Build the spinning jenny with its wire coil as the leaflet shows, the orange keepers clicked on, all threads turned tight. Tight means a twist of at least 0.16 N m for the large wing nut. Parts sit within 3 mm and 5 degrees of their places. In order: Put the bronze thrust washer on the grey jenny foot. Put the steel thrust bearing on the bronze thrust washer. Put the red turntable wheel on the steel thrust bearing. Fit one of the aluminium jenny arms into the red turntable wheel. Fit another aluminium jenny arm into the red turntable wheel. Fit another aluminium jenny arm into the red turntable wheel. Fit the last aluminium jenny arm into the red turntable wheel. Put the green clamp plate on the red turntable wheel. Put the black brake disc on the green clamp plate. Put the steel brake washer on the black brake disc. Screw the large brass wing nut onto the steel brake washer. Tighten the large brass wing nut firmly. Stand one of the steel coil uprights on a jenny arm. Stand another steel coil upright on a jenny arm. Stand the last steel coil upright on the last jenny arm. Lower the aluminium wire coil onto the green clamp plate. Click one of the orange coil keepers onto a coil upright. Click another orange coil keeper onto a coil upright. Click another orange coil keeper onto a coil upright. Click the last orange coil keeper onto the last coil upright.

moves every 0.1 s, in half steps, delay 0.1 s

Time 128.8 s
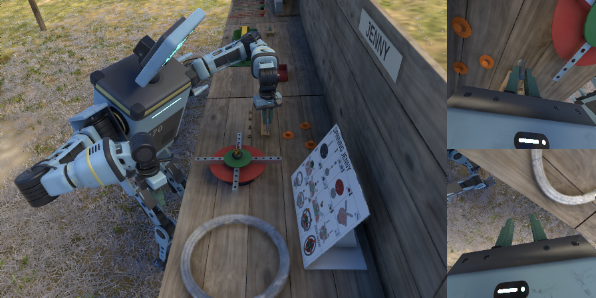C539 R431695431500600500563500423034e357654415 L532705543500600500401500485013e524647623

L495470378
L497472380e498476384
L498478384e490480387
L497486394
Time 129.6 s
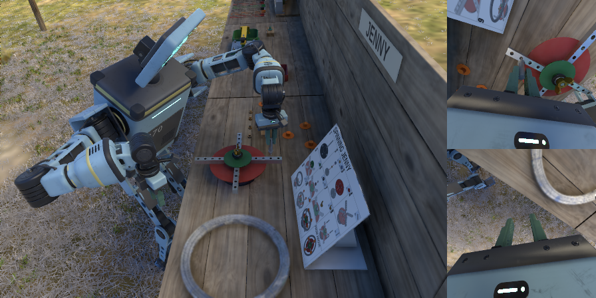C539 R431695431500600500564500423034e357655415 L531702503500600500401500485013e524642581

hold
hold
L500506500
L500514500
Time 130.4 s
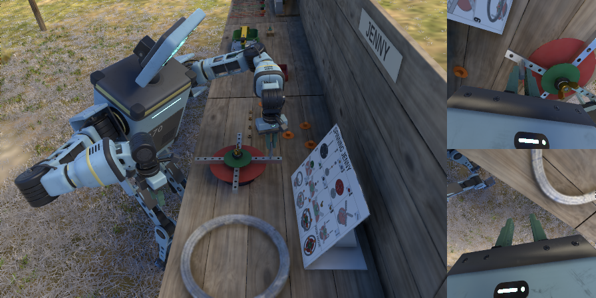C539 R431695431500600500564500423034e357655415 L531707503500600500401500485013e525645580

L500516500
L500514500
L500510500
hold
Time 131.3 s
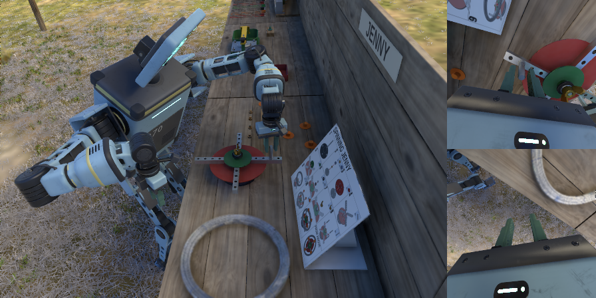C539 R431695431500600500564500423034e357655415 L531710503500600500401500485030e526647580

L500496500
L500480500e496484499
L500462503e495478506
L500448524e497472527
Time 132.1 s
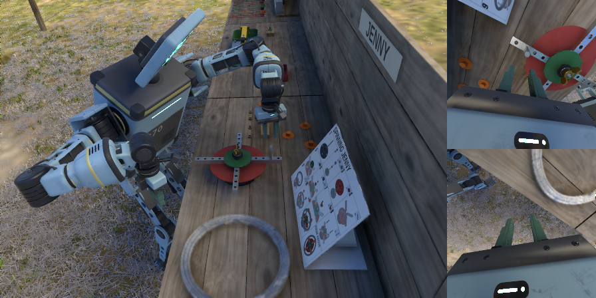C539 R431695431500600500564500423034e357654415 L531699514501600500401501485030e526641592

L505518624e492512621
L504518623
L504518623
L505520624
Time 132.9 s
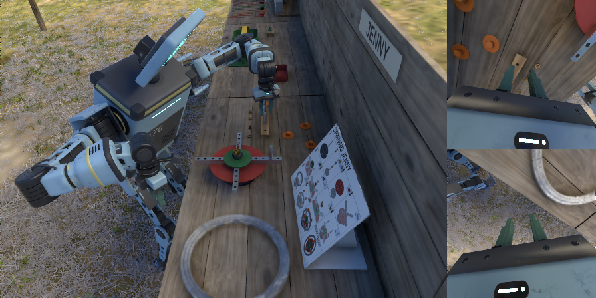C539 R431695431500600500564500423034e357655415 L533707568500600499401500485030e516655644

L504532602
L501538566
L501536528
L502524507
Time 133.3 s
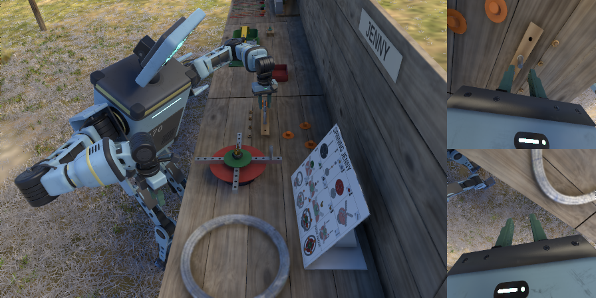C539 R431695432500600500564500423034e357655415 L534714590500600499401500485030e503666660

hold
L500500500500498500500
hold
hold
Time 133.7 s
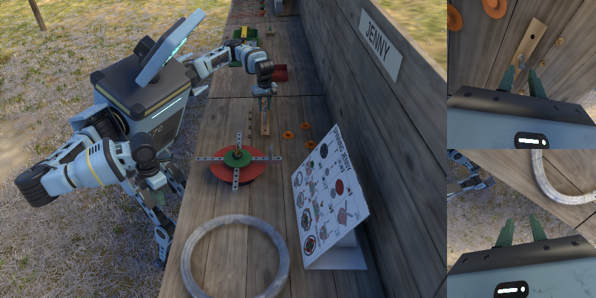C539 R431695431500600500564500423034e357655415 L534717590500600500401500484030e502667661

L501510496
L501520493
L501530496
L501534499
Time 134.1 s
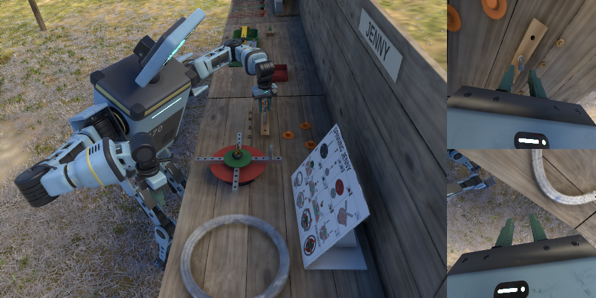C539 R431695431500600500564500423034e357655415 L534719590500600500401500484030e503667661

L500530500
L500522500
L500514500
hold
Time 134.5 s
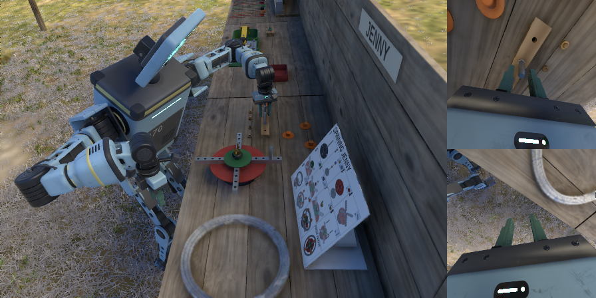C539 R431695431500600500564500423034e357654415 L535725590500600500401500484030e503667660

hold
hold
L500498500500500500470
hold
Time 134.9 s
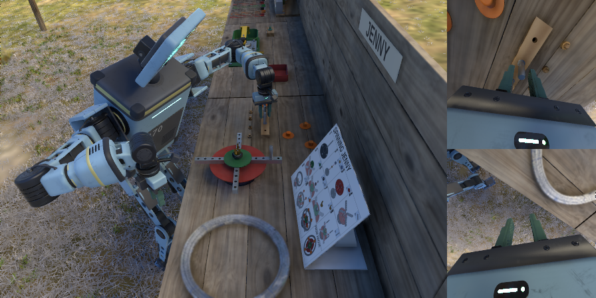C539 R431695431500600500564500423034e357654415 L535726590500600500401500484028e503668660

L500500500
hold
L500490500
L500472500
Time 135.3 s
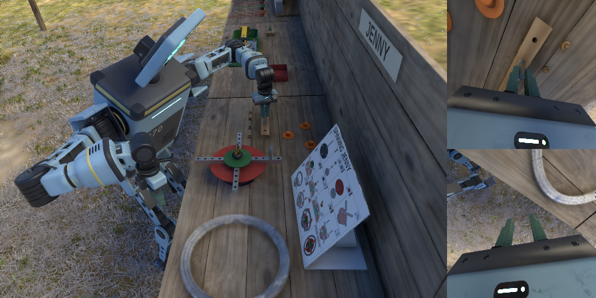C539 R431695431500600500564500423034e357654415 L535726590500600500401500484013e503668660

L495450490500496500500
L485428478500488500500
L467426453500472500500e527470473
Re497496503 L446444423500454500500e542452452
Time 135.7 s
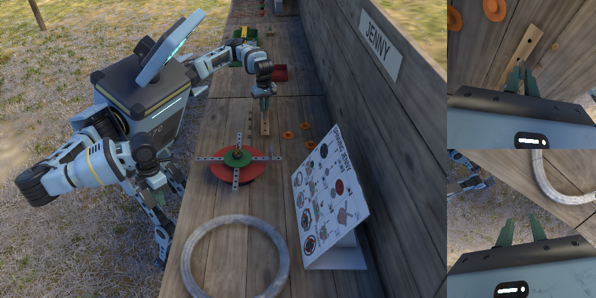C539 R431695431500600500563500423034e357655416 L532713586500600499403500477013e504666659

L435460402500442503500e551440436
L432466399500438503500
L431464398499436501500
L429464397499436501500
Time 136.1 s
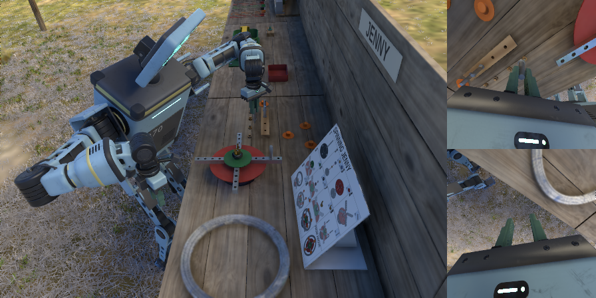C539 R431695431500600500564500423034e357654416 L518704566500600500421500438013e514654646

L431468398499438501500e532430391
L434474401499440501500e521432389
L447492421499452501500e512452408
L468520455499472501500
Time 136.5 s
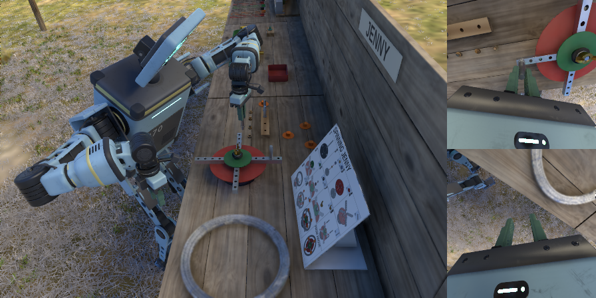C539 R431695431500600500564500423034e357654416 L504698545501600500456501410013e522639622

L488526483
L497516497
hold
hold
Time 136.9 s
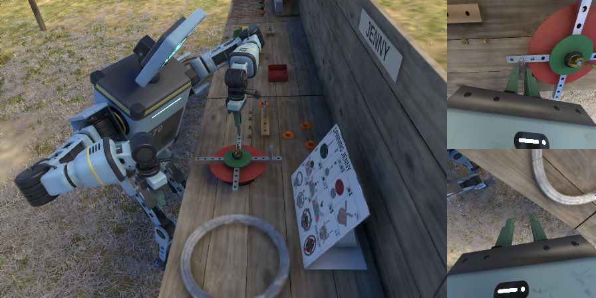C539 R431695431500600500564500423034e357654416 L501702541500600500464500407013e523637615

hold
L500506497
L500514497
L499520499
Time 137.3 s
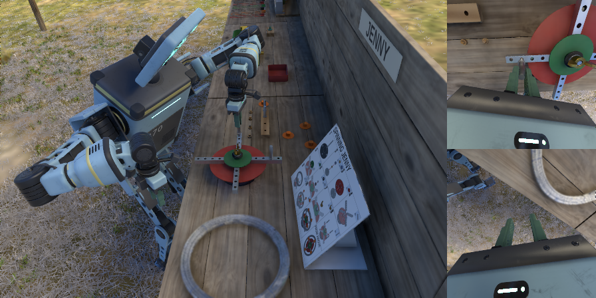C539 R431695431500600500564500423034e357654416 L501703541500600500464500407013e523638614

L499522499
L500522500
L500520500
L500518500
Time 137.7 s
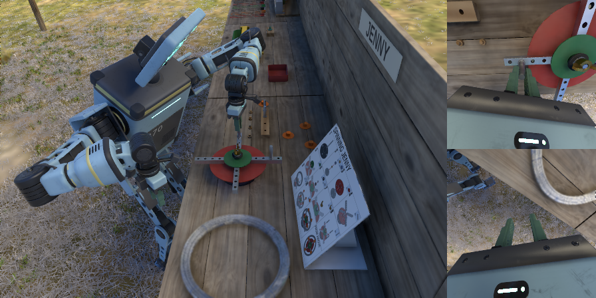C539 R431695431500600500564500423034e357654416 L501708540500600500464500407013e524640613

L500514500
L500508500
hold
hold
L500500500
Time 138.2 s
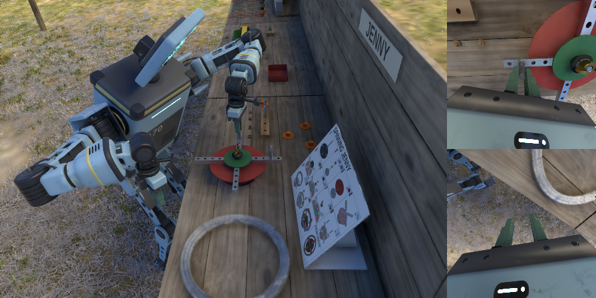C539 R431695431500600500564500423034e357654416 L501710540500600500463500407013e525641613

hold
hold
hold
L500500500500500500517
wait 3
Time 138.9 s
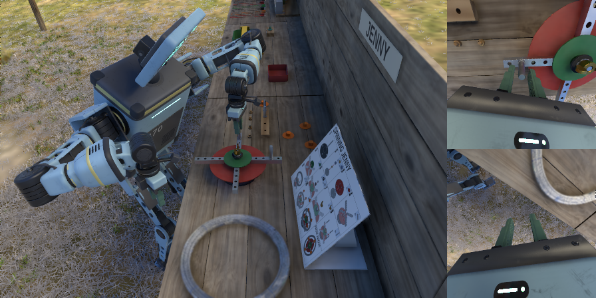C539 R431695431500600500564500423034e357654416 L501710540500600500463500407030e525641613

L500494500
L500476500
L505458507
L515448528
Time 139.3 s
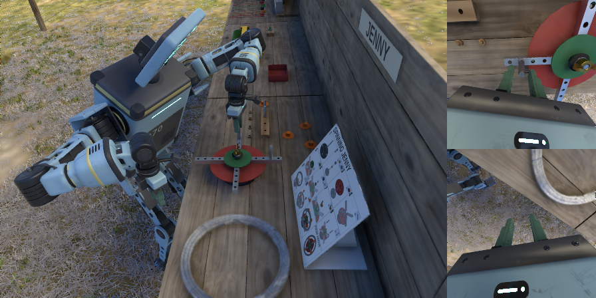C539 R431695431500600500564500423034e357654416 L501707541500600500463500407030e524640613

L531456555
L546484583e476528600
L555512603e468550615
L558522608e459564615
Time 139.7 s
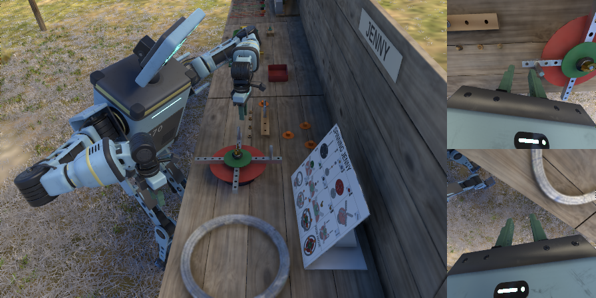C539 R431695431500600500564500423034e357654416 L508700554500600499464499407030e521642628

L560524609e451570607
L558524608e446576594
L558522608
L560522609501498499500
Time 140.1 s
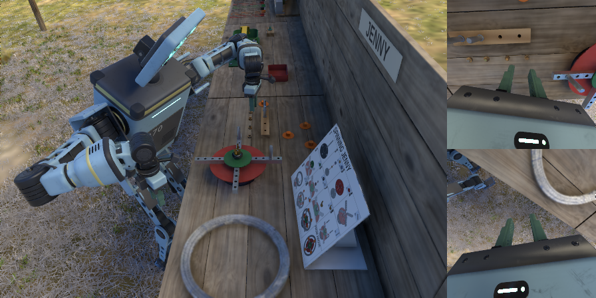C539 R431695431500600500564500423034e357654416 L521705578500600499463499407030e510658652

L558524608
L555532603
L546538583503500500500
L527540547
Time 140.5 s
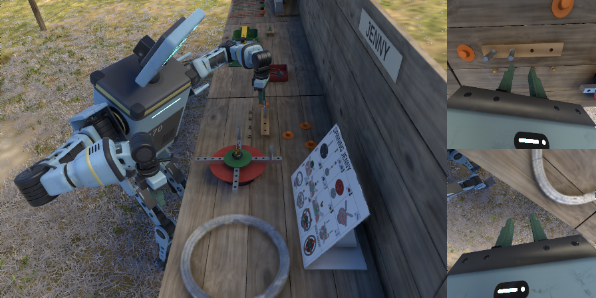C539 R431695431500600500564500423034e357654416 L533711601499600499464499407030e496670666

L512534517
L504518504
hold
L500500500
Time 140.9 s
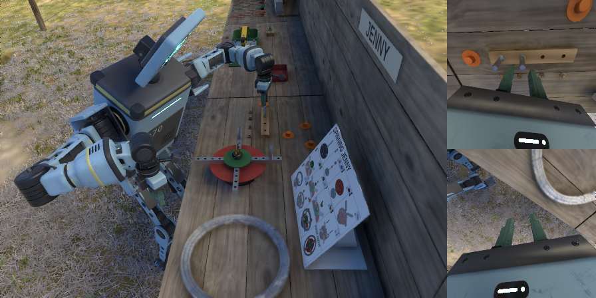C539 R431695431500600500563500423034e357654416 L536717605500600500464500407030e492673668

hold
L501504499
L503514497
L503524494
L501530496
